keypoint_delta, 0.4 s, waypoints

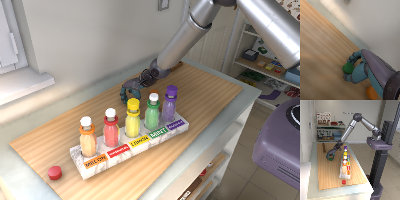R -39 623 801, -1 100 2, -82 -2 58, 37, tips 15 19 125, 24 71 125, 6 70 126, -10 41 66, -21 39 60. Base. Camera 1491, 4 60 80, 100 -7 0

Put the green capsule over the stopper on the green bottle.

R500500500485500511515501490t500510498i500495500m500495498r500500499l500500499 B500500500
